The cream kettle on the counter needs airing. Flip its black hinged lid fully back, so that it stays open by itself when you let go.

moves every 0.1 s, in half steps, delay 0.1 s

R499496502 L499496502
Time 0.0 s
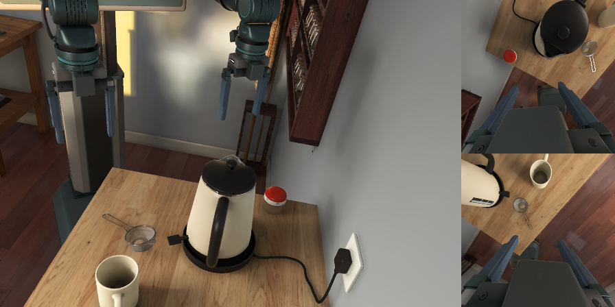C534 R445604397500600500412500453080e433541420 L521604438500600500412500452080e508541460

R507496498499496497500 L499496497496500499500
R518496491496492494500 L498496493493500496500
R535494482493486489500 L497494484487500494500
R555492473488478484500 L498492474480500489500
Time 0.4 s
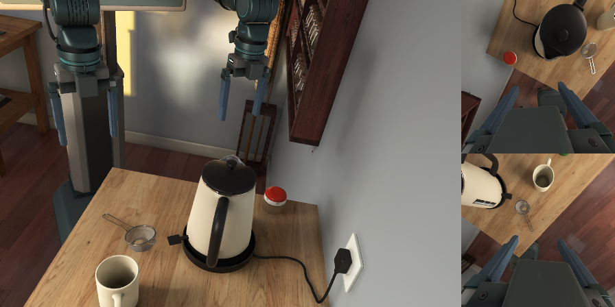C534 R448604396503600498413501450080e434541420 L521604437501600497412500452080e507541461

R567490469486472479500 L498490468477500486500
R570488470486470479500 L496486467475500486500
R572484471486470479500 L496482467475500488500
R571482474486472477460 L495480469475500488466
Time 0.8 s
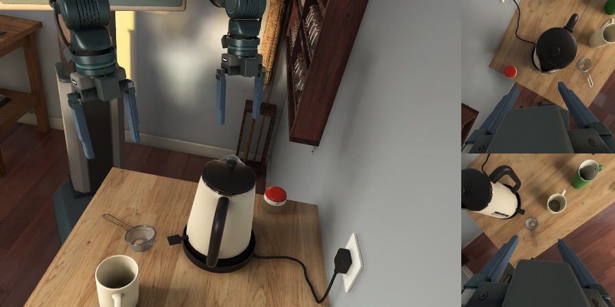C534 R462602389518598491426507433080e438541418 L520602430511597480412500452080e502541464

R572480479486472477460 L495476469475500486500
R573478483486470479460 L495474471475500486500
R574474486484470478500 L495470471475500486500
R571472489484472478500 L494468473475500488500
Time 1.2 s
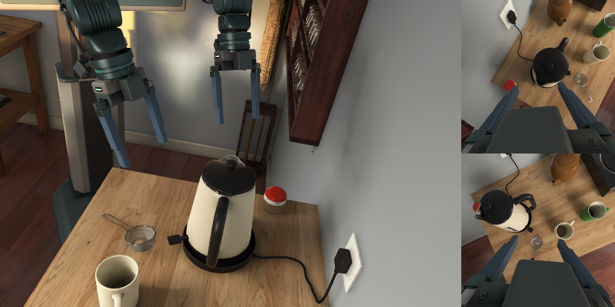C534 R478599384535593487444510418079e442541415 L520598423520591463412500452076e496541468

R570470491486472477460 L491466474475500488500
R567468494486470477460 L491462474475502486500
R568466499486470479460 L491460476475502486500
R566466502486470479472 L492458479475500486500
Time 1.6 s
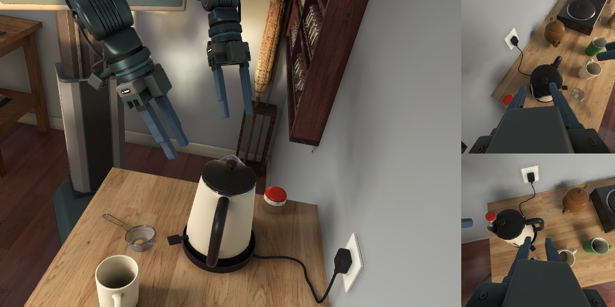C534 R493594382553584487464508407021e446541413 L518591417528581448412500453046e490541472

R565464506486470479500 L490454480475500488500
R561462507486472479500 L487452481475500488500
R552466508489476482500 L488458486478500489500
R537472508492482485500 L492468491484500491500
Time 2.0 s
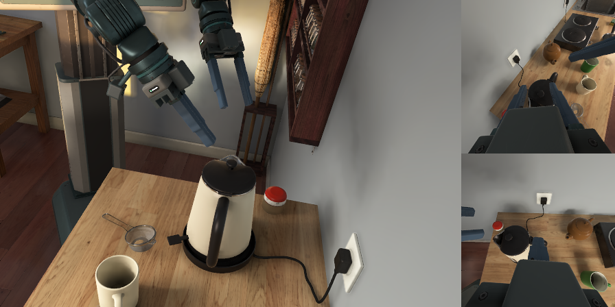C534 R506587383567574492485502401000e450541410 L516583412535567435412500453046e484541476

R519482506495490490500 L497478497491500495500
R507490504
hold
R499494502500500500500
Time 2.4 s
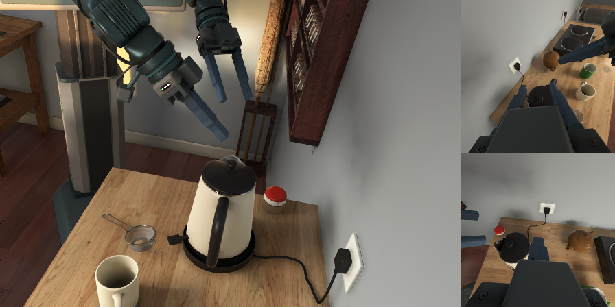C534 R511585384571570494492500400000e452541409 L516580411537562431412500453046e482541478

R497496501 L497496501
hold
R497496503
R496494505 L499494504
hold
L497494503
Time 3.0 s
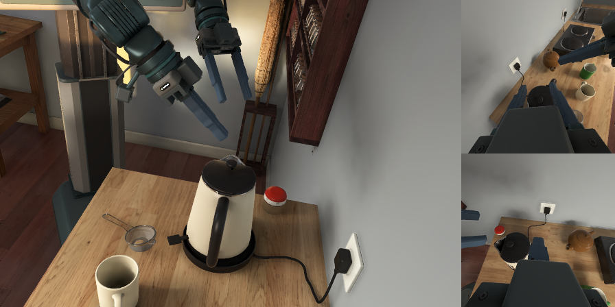C534 R510585384571570494492500400000e452541410 L516580411537562431412500453046e482541478

L497496503500500500500
hold
L499496502
R499502502e499508497 L499502502e501508498
R499514502e499522497 L499514502e501522498
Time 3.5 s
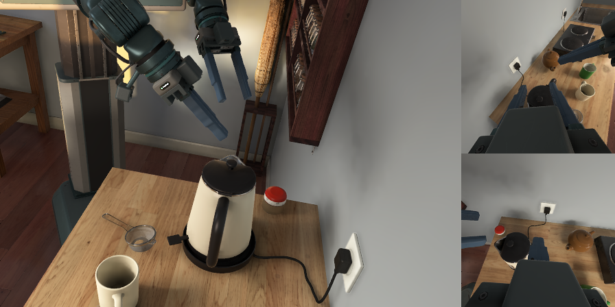C534 R510585384571570494492500400000e452540410 L515580412537562431412500453046e482540478

R497530501e501534498 L499530502e501534498
R497544501e503542497 L499544502e502542494
R499554502e508546496 L499554502e502546492
R499552502e507546498 L499552502e502546494
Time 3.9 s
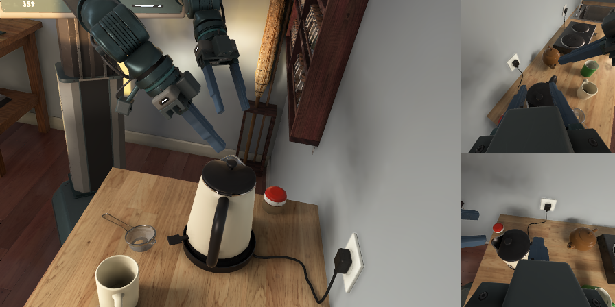C534 R510593384570571494492500400000e452547409 L515588412537563432412500453046e482547478

R499548502e503544497 L499548502e501544496
R497548503e501546498 L499548504e501546498
R499548504e503546499 L497548503e501546498
R499546502e501546498 L497546501e501546498
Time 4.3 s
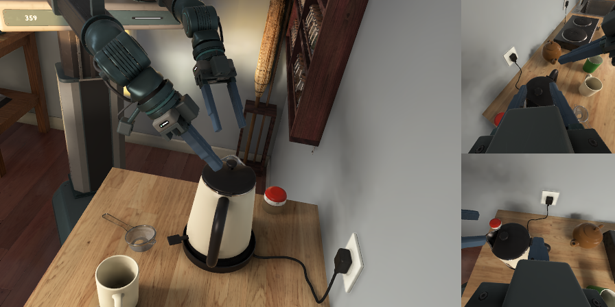C534 R510603384570572494492500400000e453557409 L515598412537564432412500453046e482557477

R499544502e501544496 L499544502e501544498
R497546501e501544496 L499546502e501544498
R499540502e499544497 L499540502e500544500
R499530502e494542498 L499530502e497542501
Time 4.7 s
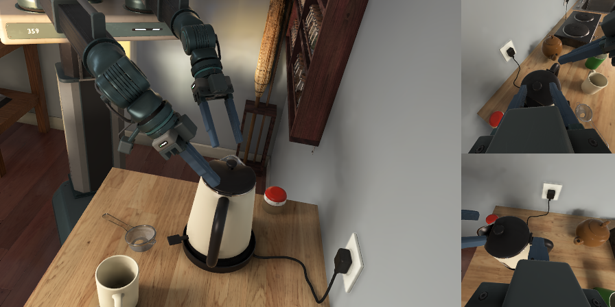C534 R510613384570571494492500400000e452567410 L515608412537564432412500453046e482567478

R497514501e496524499 L499514502e497524501
hold
hold
hold
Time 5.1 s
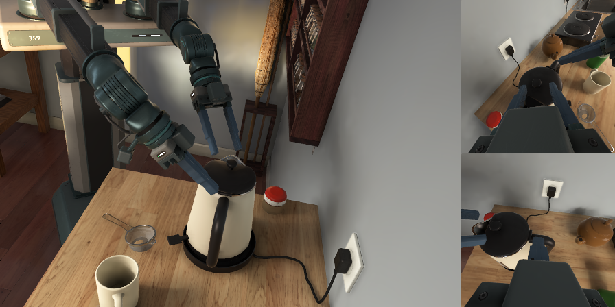C534 R510616384571570494492500400000e452572409 L515611412537562431412500453046e482572478

hold
R508504501501500504500 L504504495504500501500
R516512501501500511500 L508514488509500505500
R525520500501500517500 L512522481513500506500
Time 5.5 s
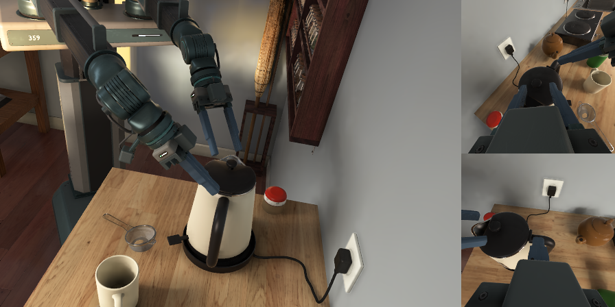C534 R511617384569572494492500400000e453572409 L516612411537564432412500453046e482572477

R526524498500500519500 L516524478514500509460
R521518498501500515500 L512520483512500508460
R513510500501500511500 L507512490509500505460
L503502497504500501460
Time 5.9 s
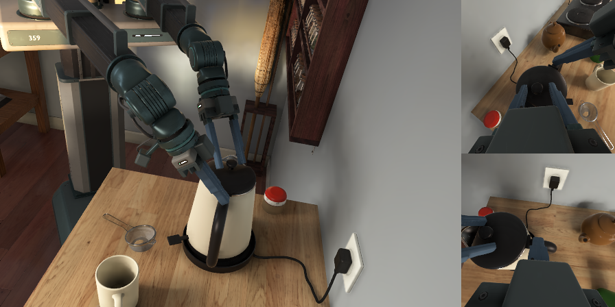C534 R516622383561579495492500400000e463572408 L519617406533572439412500453036e487572469

L499498502500500500471
R501498503 L499498502500500500500
hold
hold
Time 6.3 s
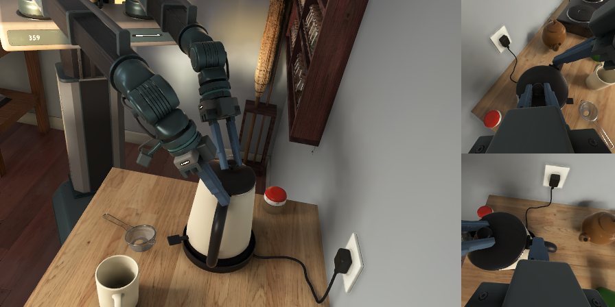C534 R516622383560580495492500400000e464572407 L519618406532573439412500453023e488572467

hold
hold
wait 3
R501502503501498503500
R501506503500498506500
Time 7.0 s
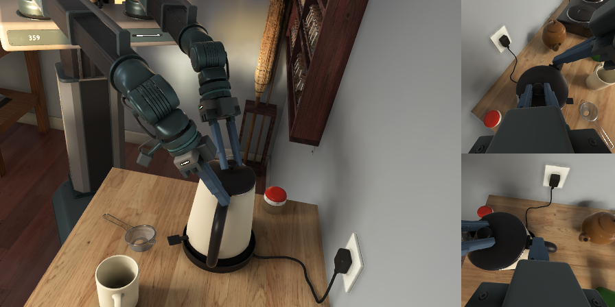C534 R516622383560580495492500400000e464572407 L519618406532573439412500453023e488572467

R501508503499500508500 L500494500499500496500
R501510503 L501490498497498491500
L501488496496498486500
R501510503503498505500 L501486496499498485500
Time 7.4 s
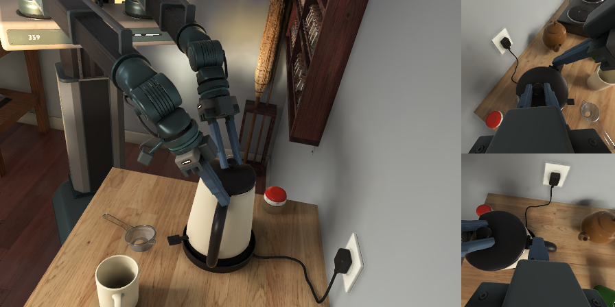C534 R516622383558581494491499400000e465572407 L519616406535571439412503452023e487572466

L502486494500496481500
L502484494502496482500
L501490496500498487500
hold
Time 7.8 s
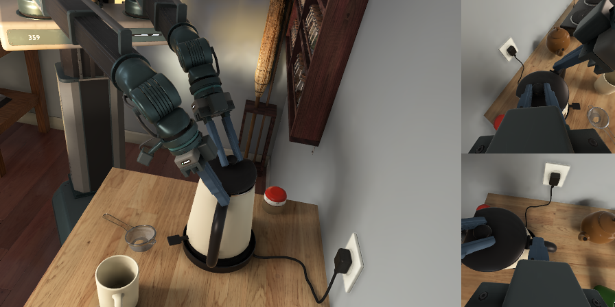C534 R516622383558581494492499400000e465572407 L519613404544566440414513451023e482572465

hold
L501500503500498500500
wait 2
R500496500502500494500 L502498501501498496509
R493480496501500484500 L501494498501496490500
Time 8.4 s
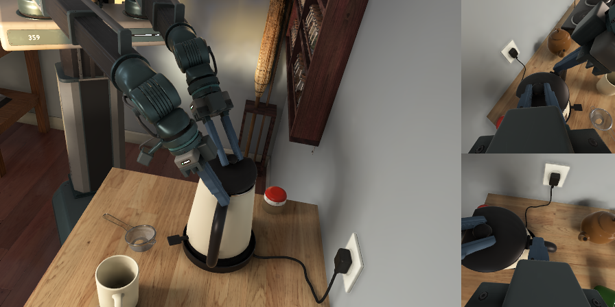C534 R516622383559581494492499400000e465572407 L519613404546565440414515451023e481572465

R471464480499504477500 L499484491504496482500
R445456463498508474500 L498476487507496477500
R434464458498510480500 L497474482510496474500
R436478456499512489500 L498474480513496473500
